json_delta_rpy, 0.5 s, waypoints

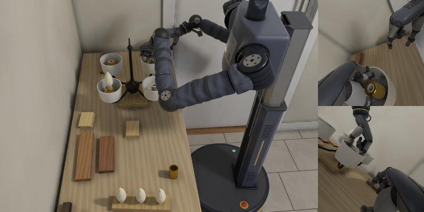R 393 -324 963, 47 24 -85, 76 38 53, 32, tips 15 14 124, 15 79 126, 6 44 74, -10 40 66, -21 39 60. L 454 -169 996, 0 0 -100, -57 82 0, 11, tips 1 -29 123, 27 -65 125, 6 -45 69, -10 -42 61, -22 -41 56. Base. Camera 389 1093 1894, 2 -72 -69, -100 -3 0

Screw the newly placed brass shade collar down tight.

{"right": {"position": {"x": 0.2, "y": -0.2, "z": -0.2}, "thumb": {"thumb_x": 0.2, "thumb_y": -0.1, "thumb_z": 0.0}, "index": {"index_x": 0.0, "index_y": 0.1, "index_z": 0.0}, "middle": {"middle_x": -0.2, "middle_y": -0.1, "middle_z": 0.2}, "ring": {"ring_x": -0.1, "ring_y": -0.1, "ring_z": -0.4}, "little": {"little_x": 0.4, "little_y": 0.3, "little_z": -0.1}}, "left": {"position": {"x": 0.6, "y": -0.3, "z": -0.6}, "rotation": {"roll": 0.0, "pitch": 0.0, "yaw": -0.1}, "grip": 0.11, "thumb": {"thumb_x": -7.4, "thumb_y": 0.0, "thumb_z": 0.3}, "index": {"index_x": 7.5, "index_y": 1.3, "index_z": 0.2}, "middle": {"middle_x": -0.1, "middle_y": -0.1, "middle_z": -0.6}, "ring": {"ring_x": -0.1, "ring_y": 0.0, "ring_z": -0.9}, "little": {"little_x": 0.2, "little_y": 0.0, "little_z": 0.1}}, "base": {"forward": 0.2, "left": 0.0, "turn_left": 0.0}}
